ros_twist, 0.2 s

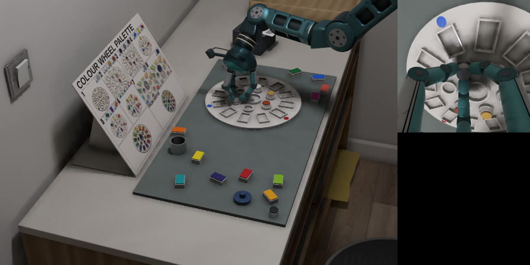R 579 -36 43, 7 12 -99, -42 -90 -14, 19, tips 0 -18 152, 15 9 152, -15 9 152. Base. Camera 104 1583 1121, 28 -76 -58, -94 -33 -3

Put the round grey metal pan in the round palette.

twist: {linear: {x: -0.001, y: -0.008, z: -0.007}, angular: {x: -0.08, y: 0.04, z: 0.00}}
gripper: {position: 0.004}
thumb: {thumb_x: 0.000, thumb_y: 0.000, thumb_z: 0.000}
index: {index_x: 0.000, index_y: 0.000, index_z: 0.000}
middle: {middle_x: 0.000, middle_y: 0.000, middle_z: 0.000}
cmd_vel: {linear: {x: 0.000, y: 0.000}, angular: {z: 0.00}}
